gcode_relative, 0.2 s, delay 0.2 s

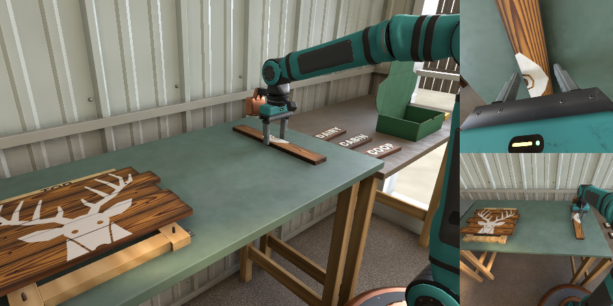R 653 -12 873, 0 0 -100, 2 100 0, 68. Camera -56 783 1277, 70 -59 -40, -64 -77 1

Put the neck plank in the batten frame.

G91 G1 X-0.1 Y-0.1 Z-0.4
